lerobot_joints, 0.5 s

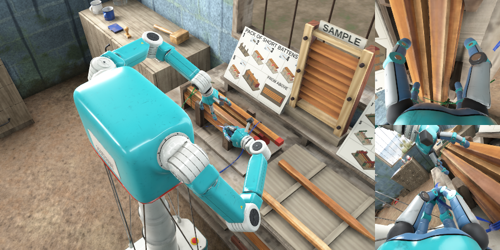R joints 16 29 -29 100 99 -54 101, 400 -53 1017, 8 97 -24, 15 -25 -96, 0, tips 0 -4 125, 7 0 126, 0 4 127, -7 0 127. L joints 74 39 -87 104 54 -72 133, 483 115 990, 39 0 -92, -65 -70 -27, 125, tips 0 69 124, 69 0 123, 0 -69 123, -69 0 124. Torso joints 592. Base. Camera -320 -792 2093, 40 58 -71, 79 -62 -6
{"right_j1.pos": 16.4, "right_j2.pos": 28.6, "right_j3.pos": -28.9, "right_j4.pos": 99.9, "right_j5.pos": 99.5, "right_j6.pos": -54.3, "right_j7.pos": 101.4, "right_grip.pos": 0, "right_thumb_x.pos": 0.0, "right_thumb_y.pos": -3.9, "right_thumb_z.pos": 125.1, "right_index_x.pos": 7.3, "right_index_y.pos": 0.0, "right_index_z.pos": 125.6, "right_middle_x.pos": 0.0, "right_middle_y.pos": 4.1, "right_middle_z.pos": 126.9, "right_ring_x.pos": -6.8, "right_ring_y.pos": 0.0, "right_ring_z.pos": 126.6, "left_j1.pos": 74.4, "left_j2.pos": 38.5, "left_j3.pos": -86.8, "left_j4.pos": 103.7, "left_j5.pos": 53.7, "left_j6.pos": -71.7, "left_j7.pos": 133.5, "left_grip.pos": 99, "left_thumb_x.pos": 0.0, "left_thumb_y.pos": 69.1, "left_thumb_z.pos": 123.6, "left_index_x.pos": 68.6, "left_index_y.pos": 0.0, "left_index_z.pos": 123.3, "left_middle_x.pos": 0.0, "left_middle_y.pos": -68.9, "left_middle_z.pos": 123.3, "left_ring_x.pos": -68.5, "left_ring_y.pos": 0.0, "left_ring_z.pos": 123.6, "t1.pos": 592.1, "forward.pos": 0.0, "left.pos": 0.0, "turn_left.pos": 0.0}

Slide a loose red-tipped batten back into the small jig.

{"right_j1.pos": 16.4, "right_j2.pos": 28.6, "right_j3.pos": -28.9, "right_j4.pos": 99.9, "right_j5.pos": 99.5, "right_j6.pos": -54.3, "right_j7.pos": 101.3, "right_grip.pos": 0, "right_thumb_x.pos": 0.0, "right_thumb_y.pos": 14.7, "right_thumb_z.pos": 113.6, "right_index_x.pos": -18.5, "right_index_y.pos": 0.0, "right_index_z.pos": 107.2, "right_middle_x.pos": 0.0, "right_middle_y.pos": -23.7, "right_middle_z.pos": 110.5, "right_ring_x.pos": 19.8, "right_ring_y.pos": 0.0, "right_ring_z.pos": 108.5, "left_j1.pos": 73.4, "left_j2.pos": 36.6, "left_j3.pos": -84.5, "left_j4.pos": 95.7, "left_j5.pos": 69.0, "left_j6.pos": -71.8, "left_j7.pos": 122.4, "left_grip.pos": 99, "left_thumb_x.pos": 0.0, "left_thumb_y.pos": 69.0, "left_thumb_z.pos": 123.6, "left_index_x.pos": 68.6, "left_index_y.pos": 0.0, "left_index_z.pos": 123.1, "left_middle_x.pos": 0.0, "left_middle_y.pos": -68.5, "left_middle_z.pos": 123.2, "left_ring_x.pos": -68.2, "left_ring_y.pos": 0.0, "left_ring_z.pos": 123.5, "t1.pos": 592.1, "forward.pos": 0.0, "left.pos": 0.0, "turn_left.pos": 0.0}
